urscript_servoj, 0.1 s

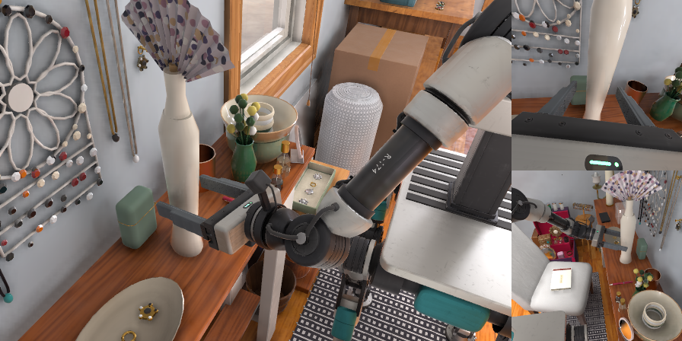R joints 17 80 -18 64 -74 61 -41, 489 -526 137, -25 -93 -26, -97 26 0, 90. Torso joints 280. Camera 960 -204 630, -73 -30 -61, -41 91 5
servoj([0.2996, 1.3923, -0.3065, 1.1169, -1.2846, 1.0667, -0.7128])
rq_move(76)
set_torso([0.280])

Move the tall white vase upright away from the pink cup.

servoj([0.2090, 1.3189, -0.2795, 1.2064, -1.2490, 1.1344, -0.6988])
